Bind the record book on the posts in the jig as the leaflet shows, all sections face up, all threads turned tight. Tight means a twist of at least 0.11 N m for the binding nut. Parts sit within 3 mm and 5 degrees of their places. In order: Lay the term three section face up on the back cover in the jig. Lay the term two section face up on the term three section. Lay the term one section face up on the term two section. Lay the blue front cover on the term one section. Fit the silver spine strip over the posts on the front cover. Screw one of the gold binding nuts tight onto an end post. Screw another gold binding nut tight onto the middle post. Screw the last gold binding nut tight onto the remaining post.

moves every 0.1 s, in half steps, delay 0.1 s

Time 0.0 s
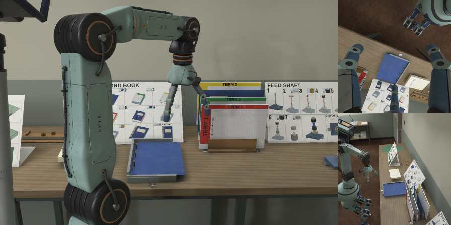C520 R512590498500600499400500509142t500418647i571541647m429541647e457525431

hold
R500496500
R500482500e500482500
R500464500e502464499
R500452503e502454499
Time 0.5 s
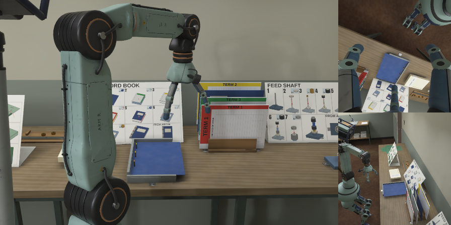C520 R512586498500600500400500509142t500418647i571541647m429541647e457524431

R500446503500500500500e502456499
R501450502e502456499
R500456500e502454499
R500460503e502452499
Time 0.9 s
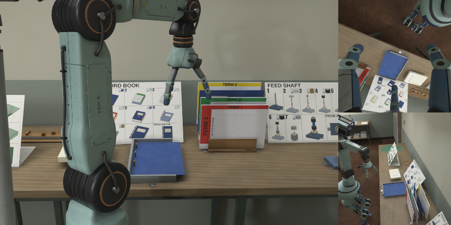C520 R512576498500600500400500509142t500418647i571541647m429541647e457514431

R501460502e502450499
R500466500500500500500e502450496
R499478498e503456497
R500492497e502474499
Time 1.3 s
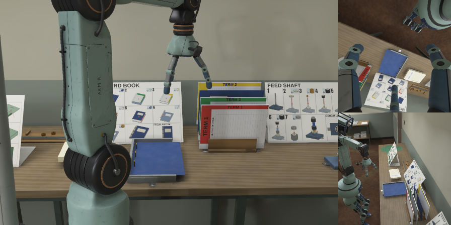C520 R512567499500600500400500509142t500418647i571541647m429541647e458503430

hold
hold
R498496494500500500500
hold
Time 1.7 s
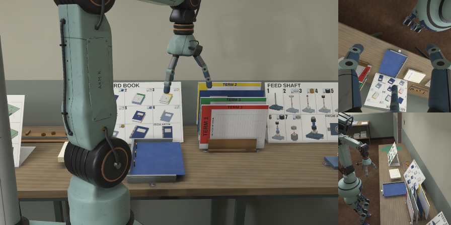C520 R512567498500600500400500509142t500418647i571541647m429541647e458500430

R502500506500502500500t500505500i495497500m505497500
R512504511500508500500t500512500i490494500m510494500
R520508517501516502500i490494500m510494500
R532512528503524503500t500509499i491495499m509495499
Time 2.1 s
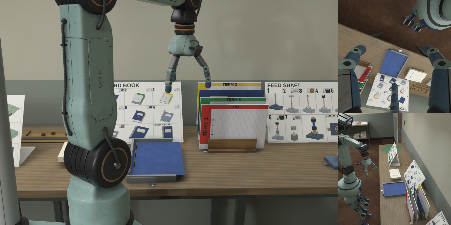C520 R513568500500600499401500513130t500427647i563536647m437536647e459500431

R540516537504530502500t500506500i491495500m509495500
R543520542504534502500t500506500i490495500m510495500
R543520542505534503500t500506500i490494500m510494500
R545520541505536503500t500507500i490494500m510494500
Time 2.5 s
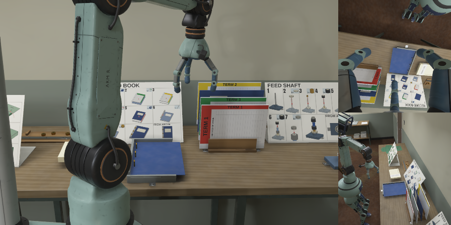C520 R521572508498600502406498535108t500435647i552530647m448530647e465501439

R545520541504536502500t500508500i490494500m510494500
R545520541504536502500t500508500i490494500m510494500
R545520541505536503500t500508500i490494500m510494500
R545520541505534503500t500508500i490494500m510494500
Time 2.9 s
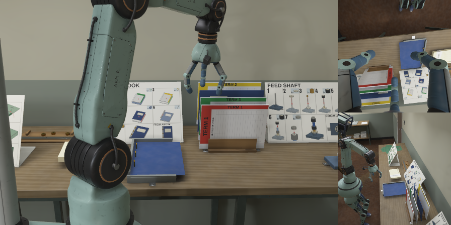C520 R531576517497600506419494559083t500445647i540523647m460523647e474504448

R545520541505534503500t500509500i489494500m511494500
R545520541504536502500t500511500i489494500m511494500
R545522541504536502500t500512500i489494500m511494500
R545522541505536503500t500512500i495497500m505497500
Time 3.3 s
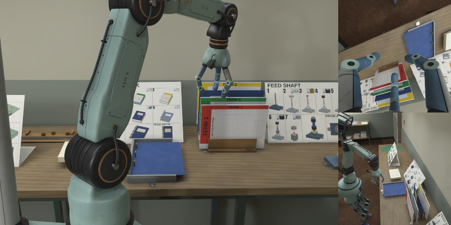C520 R540581526497600509438491578056t500457647i528516647m472516647e482508456

R545520538505536503500t500512500i496498500m504498500
R545520538506534500500t500509500
R545522538506534500500t500506498i489493496m511494496
R545522538505536503500t500504500i499499500m501499500
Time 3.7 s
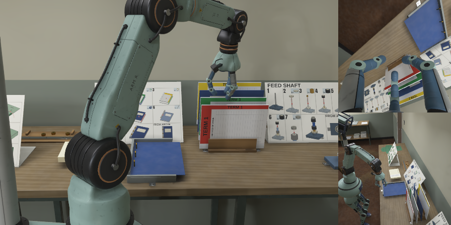C520 R550585534498599513460487591040t500470647i523514647m477513647e491513463

R545522538505536503500t500507498i492495497m508495497
R545524538505534503500t500513495i487493493m513492493
R544524536507534502500t500500501i504502501m496502501
R541522533507532502500
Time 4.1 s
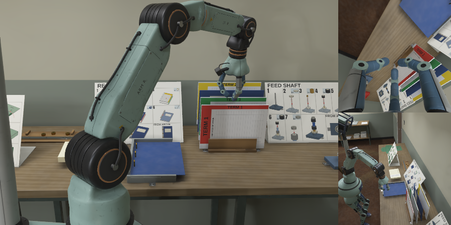C520 R560590543499599517486483598015t500480643i512507642m488507642e499520470

R536518530504530502500
R528514524504522502500t500498501
R520510517503514500500
R509504508502508499500
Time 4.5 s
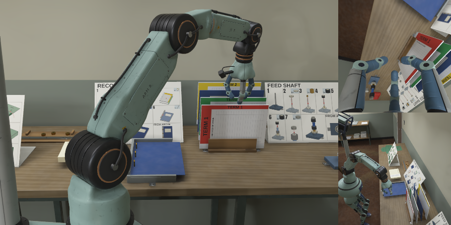C520 R567594549501598520506480598035t500474647i522512646m478513646e505527475

R503502503
hold
hold
B503498501
B512494505
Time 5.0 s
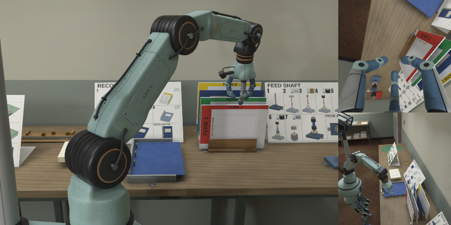C520 R568595550502598520508479598036t500474647i522513646m478513646e505528475

B525488511
B538482517
B548477521
B553475523
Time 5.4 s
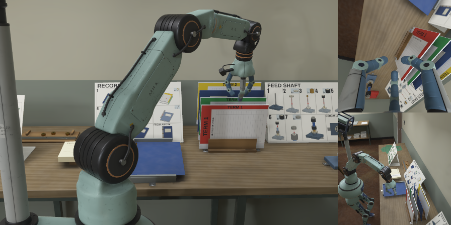C520 R569594561501598521505479598036t500474647i522513646m478513646e509528486

B554475523
B551476522
B544479519
B535483515
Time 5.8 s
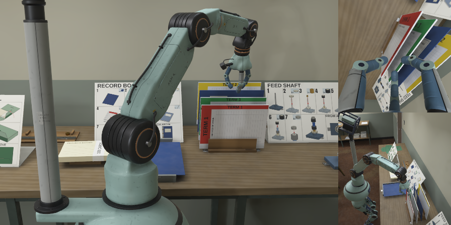C520 R573595592500598520498480598036t500474647i522513646m478513646e518528511

B523489510
B510495505
hold
hold
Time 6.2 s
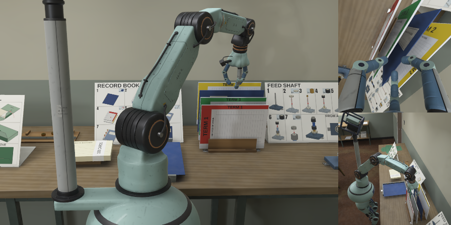C520 R574595607499598520495480598036t500474647i522513646m478513646e521528524

hold
hold
hold
hold
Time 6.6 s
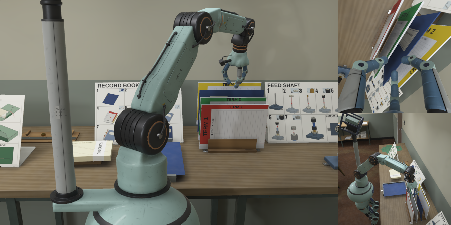C520 R573594605499598521495479598036t500474647i522513646m478513646e521528523

hold
R501520504t500506500i496498500m504498500
R502540509501502502500
R503552513t500506500i496498500m504498500
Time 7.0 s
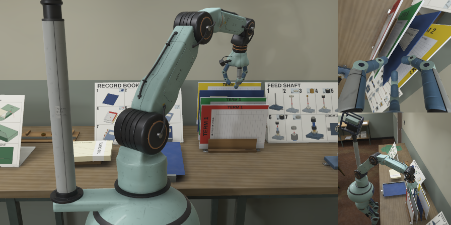C520 R573596605499598521495479598034t500475647i522512647m478513647e521528524

R502552512502502499500t500506500i496498500m504498500
R501552507502502499500t500505500i496498500m504498500
R500542503t500505500i496498500m504498500
R500538500t500506500i496498500m504497500
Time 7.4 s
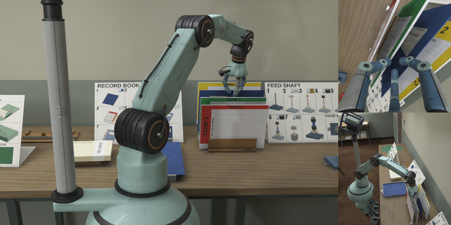C520 R574607608499598521496479598021t500483647i517510647m483510647e522531526

R500532500t500500499i496498500m504497500
R500520500t500499500i496497500m504497500
Ri496497500m505497500
R500500500t500499500i495497500m505497500
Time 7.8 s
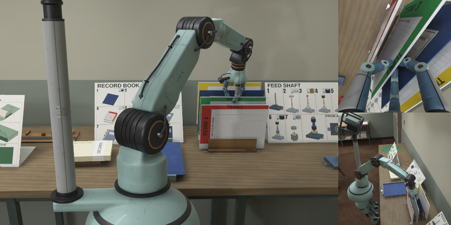C520 R574614608499598522496478598013t500486646i513507647m487507647e523532527

Ri495497500m505497500
Ri495497500m505497500
Ri495497500m505497500
Rt500506497i493496495m508496495
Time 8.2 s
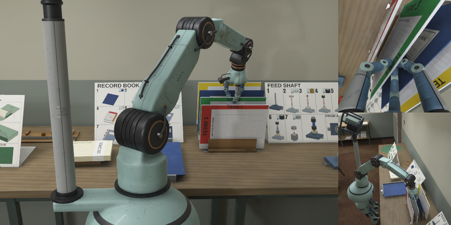C520 R574614608499598522496478598006t500484647i508504647m492504647e523532527

Rt500517491i480489484m520489484
Rt500526484i471483472m530483471
R500494500t500527483i469483470m531483470
R500474500i470483471
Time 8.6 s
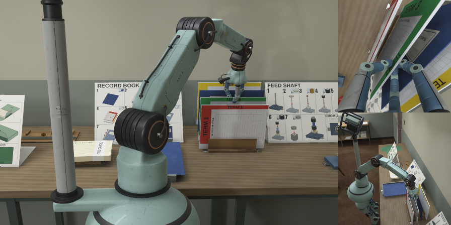C520 R574614608499598522496478598000t500487645i505502645m495502646e523532527

R500450500
R499426498
R500412497
R497402497497500497500
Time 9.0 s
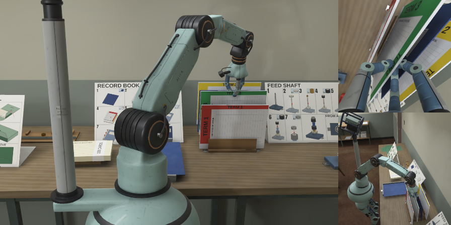C520 R574605608499598522496478598000t500488645i505503645m495503645e522530526

R493400498494500492500
R485396497492502488500
R475396492491506489500
R464398486489514493500
